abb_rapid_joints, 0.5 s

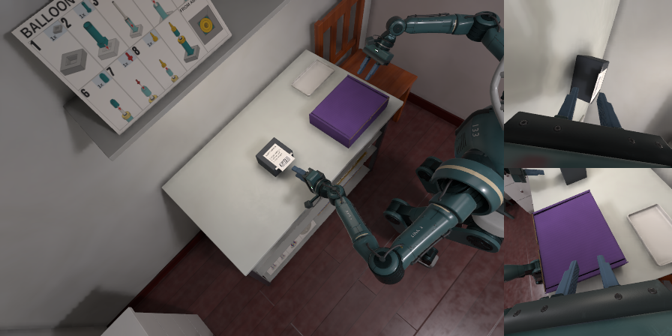R joints 87 36 -82 75 113 -65 -45, 584 -94 145, 13 63 -77, 98 -19 0, 35. L joints 41 84 -65 112 -8 -26 5, 540 409 77, 94 -3 -35, 35 0 94, 35. Torso joints 276. Base. Camera 138 767 1247, 43 -19 -88, -72 -67 -20
T_ROB_R: MoveAbsJ [86.8,36.2,-82.3,75.2,113.0,-64.9,-45.2], vmax, fine, tool0;
T_ROB_R: g_MoveTo 35.2;
T_ROB_L: MoveAbsJ [41.1,83.6,-65.0,111.5,-8.0,-25.7,4.6], vmax, fine, tool0;
T_ROB_L: g_MoveTo 35.5;
Set_torso [276.2];
Set_base [0.0,0.0,0.0];

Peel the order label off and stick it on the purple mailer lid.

T_ROB_R: MoveAbsJ [86.9,36.2,-82.3,75.3,112.9,-64.9,-45.1], vmax, fine, tool0;
T_ROB_L: MoveAbsJ [46.8,75.4,-66.1,103.1,0.4,-24.8,-6.0], vmax, fine, tool0;
T_ROB_L: g_MoveTo 28.5;
